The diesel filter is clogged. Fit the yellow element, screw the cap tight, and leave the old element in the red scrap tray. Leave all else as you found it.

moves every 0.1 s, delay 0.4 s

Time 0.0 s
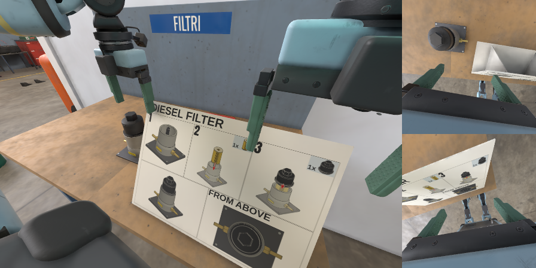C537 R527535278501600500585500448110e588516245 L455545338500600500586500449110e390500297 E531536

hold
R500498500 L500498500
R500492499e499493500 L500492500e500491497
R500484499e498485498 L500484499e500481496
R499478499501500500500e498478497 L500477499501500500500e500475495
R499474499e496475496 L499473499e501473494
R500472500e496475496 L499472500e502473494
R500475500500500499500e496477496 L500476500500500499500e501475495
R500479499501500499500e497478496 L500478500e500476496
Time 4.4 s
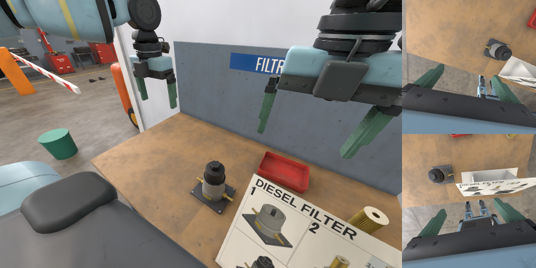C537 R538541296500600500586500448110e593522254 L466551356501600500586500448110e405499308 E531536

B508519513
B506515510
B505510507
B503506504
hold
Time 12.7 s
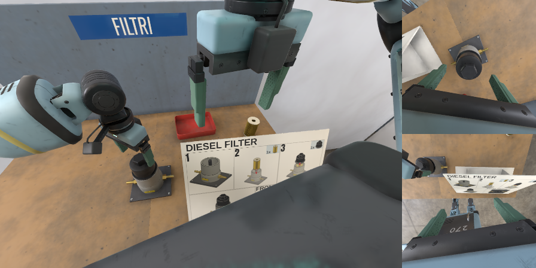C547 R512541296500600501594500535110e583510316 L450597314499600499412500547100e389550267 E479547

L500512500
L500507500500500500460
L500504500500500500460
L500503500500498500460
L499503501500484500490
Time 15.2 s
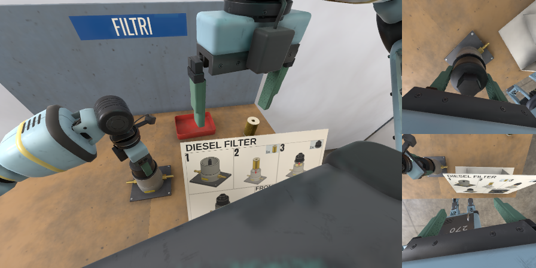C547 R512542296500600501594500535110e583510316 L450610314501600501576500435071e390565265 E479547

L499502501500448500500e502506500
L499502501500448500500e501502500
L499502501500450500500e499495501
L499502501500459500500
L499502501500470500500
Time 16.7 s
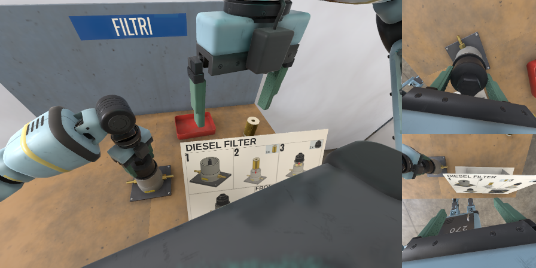C547 R511542296500600501594500535110e583510316 L449610314499600501553500585076e391567266 E479547

L500500500500553500500
L500499501500553500500
L500500500500552500500
L500500500500552500500e499493500
L500500500500552500500
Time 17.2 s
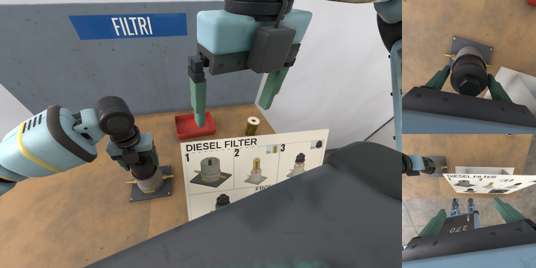C547 R512542296500600501594500535110e583510316 L450611314500600501600500510083e390564265 E479547

L500500500500552500500
L500501499500553500500
L500500500500553500500e499494501
L500500500500552500500
L500500500500552500500
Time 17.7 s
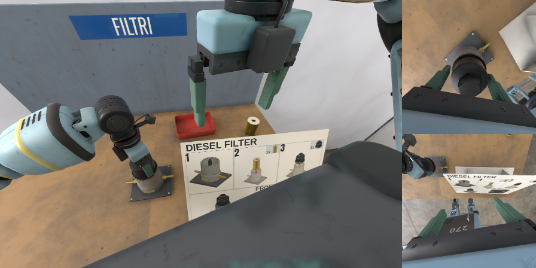C547 R512542296500600501594500535110e583510316 L450610314501600500563500422083e389562266 E479547

L500500500500553500500
L500500500500553500500
L500500500500552500500e500494500
L500500500500552500500
L500500500500553499500
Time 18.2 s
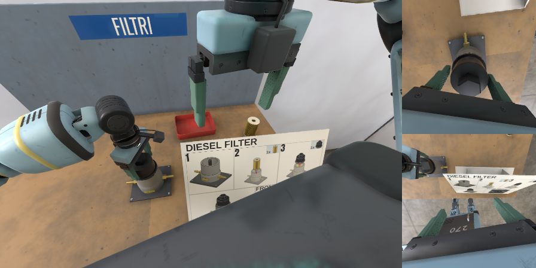C547 R512542296500600501594500535110e583510316 L450610314500600500469500405083e389559266 E479547

L500501499500553499500
L500500500500552500500e499495501
L500500500500550500460
L500500500500541500460
L500500500500527500460
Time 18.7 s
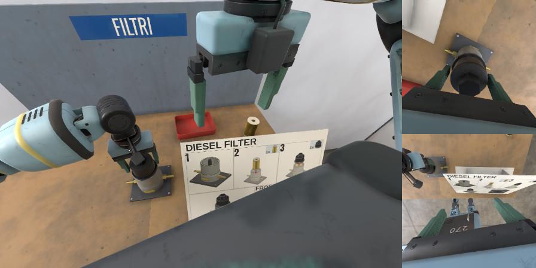C547 R511542296500600501594500535110e583510316 L450611314500600499406500465083e389558266 E479547

L500500500500499500490
L500500500500472500490
L500500500500455500490e500500499
L500500500500448500500
L500500500500446500500
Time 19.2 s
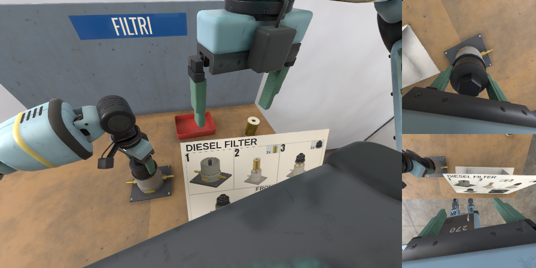C547 R512541296500600501594500535110e583510316 L450610314499600499415500552071e389556266 E479547

L500500500500445500500
L500500500500445501500
L500500500500446501500e500501500
L500500500500446501500
L500500500500445500500
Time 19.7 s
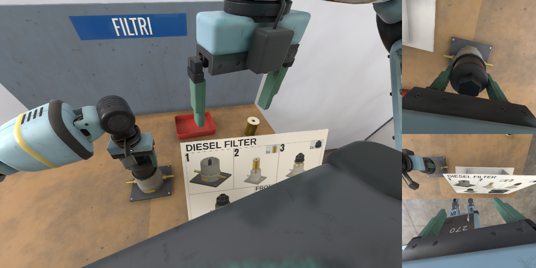C547 R511542296500600501594500535110e583510316 L450611314500600499401500486071e389558266 E479547

L500500500499445500500
L500500500499445500500e500502501
L500500500499445500500
L500500500499446500500
L500500500499446500500
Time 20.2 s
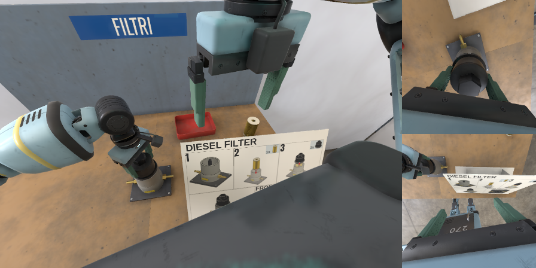C547 R512542296500600501594500535110e583510316 L450611314501600500471500404071e389560266 E479547

L500500500499445500500
L500500500499445500500e502502500
L500500500499445500500
L500500500499445500500
L500500500500446500500
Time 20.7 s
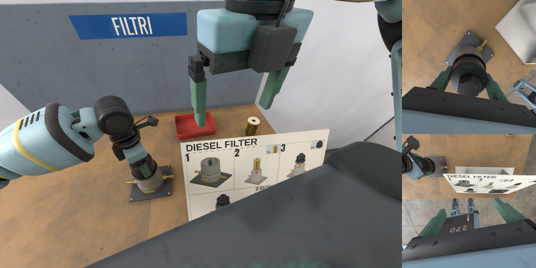C547 R512541296500600501594500535110e583510316 L450610314501600501559500419071e389562265 E479547

L500500500500446500500
L500500500500445500500e501504500
L500500500500445500500
L500500500500446500500
L500500500500446500500
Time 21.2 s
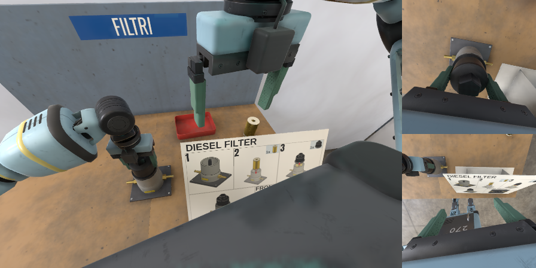C547 R512542296500600501594500535110e583510316 L450610314500600501598500520071e390565265 E479547

L500500500500447500500e502505500
L500500500500456500500
L500500500500469500500
L500500500500483500500
hold
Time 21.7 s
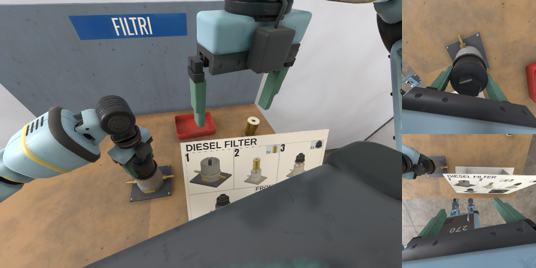C547 R512542296500600501594500535110e583510316 L450610314499600500543500590071e391568265 E479547

hold
L500500500500517500512
L500500500500535500500
L500500500500546500500
L500500500500551500500e497491500
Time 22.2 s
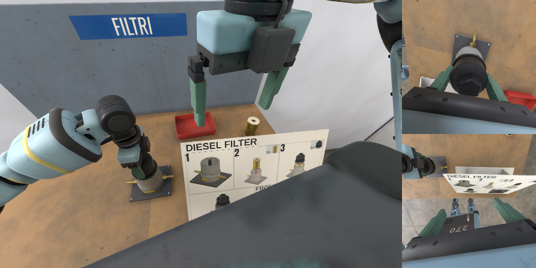C547 R512542296500600501594500535110e583510316 L450610314499600500484500599071e392570265 E479547

L500500500500553500500
L500499501500553500500
L500500500500553500500
L500500500500553500500
L500500500500554500500e498492501
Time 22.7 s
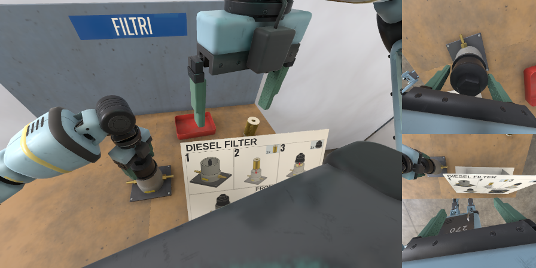C547 R512542296500600501594500535110e583510316 L450610314499600500537500593083e391567265 E479547

L500500500500553500500
L500500500500553500500
L500500500500554500500
L500500500499554500500
L500500500499553500500e499493501
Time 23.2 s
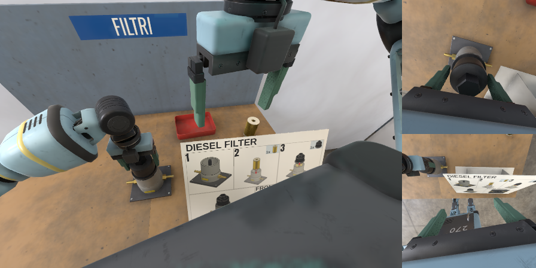C547 R512542296500600501594500535110e583510316 L450610314500600501600500508083e390564266 E479547

L500500500500553500500
L500500500500553500500
L500500499500553500500
L500500500500554499500
L500500500500554499500e499493500
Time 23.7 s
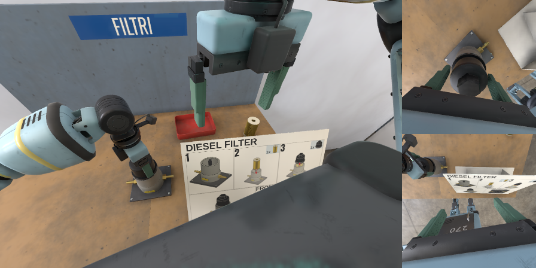C547 R512542296500600501594500535110e583510316 L450610314501600500560499420083e389561266 E479547

L500500500500553500500
L499499500501553500500
L500500500500553500500
L500500500500553500500
L500500500500554500500
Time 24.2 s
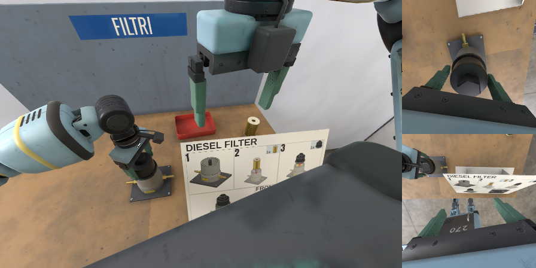C547 R512542296500600501594500535110e583510316 L450610314501600499464500407083e389559266 E479547

L499500500500554500500e499494500
L500500500500552500460
L500500500500542500460
L500500500500527499460
L500500500500499500490
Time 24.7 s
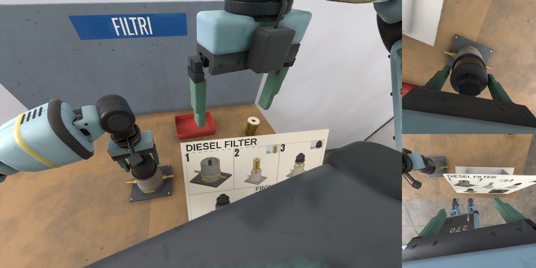C547 R512542296500600501594500535110e583510316 L450610314500600499402500481083e389558266 E479547

L500500500500472500490
L500500500500456500490e500501500
L500500500500449500500
L500500500500447500500
L500500500500447500500
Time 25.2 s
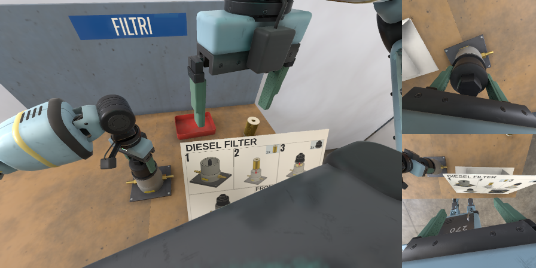C547 R512542296500600501594500535110e583510316 L450610314499600499407500537071e389556267 E479547

L500500500500447500500e500501499
L500500500500447500500
L500500500500446500500
L500500500500446500500
L500500500500447500500
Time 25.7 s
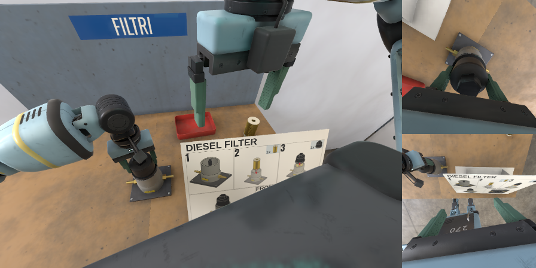C547 R512542296500600501594500535110e583510316 L450610314500600499410500457071e389558266 E479547

L500500500500447500500e500501501
L500500500500446501500
L500500500500446500500
L500500500500447500500
L500500500500447500500
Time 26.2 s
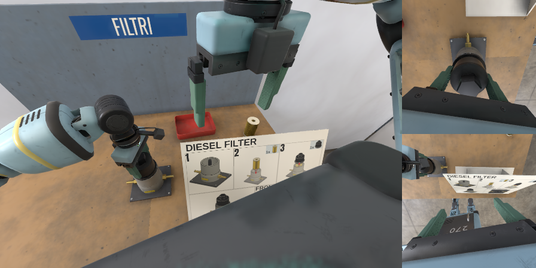C547 R512542296500600501594500535110e583510316 L450610314501600500499500400071e389560266 E479547

L500500500500447500500e501502500
L500500500500447500500
L500500500500446500500
L500500500500446500500
L500500500500447500500e502504500
